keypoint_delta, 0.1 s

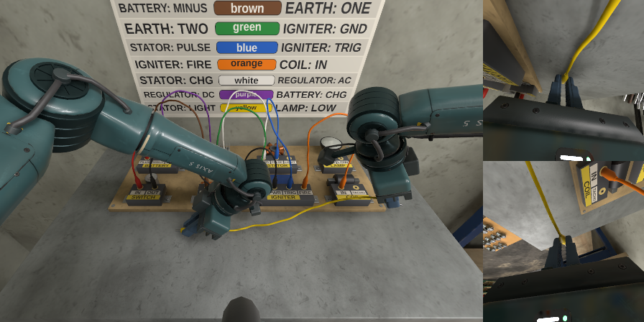R 286 337 290, 50 86 3, 15 -13 98, 10. L -119 452 300, -68 73 0, 1 0 -100, 10. Base. Head 0 40. Camera 468, 0 64 76, 100 0 0

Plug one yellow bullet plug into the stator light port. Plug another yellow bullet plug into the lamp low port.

R503492502496503511493505491 L500480503506505510505504490 B500500500
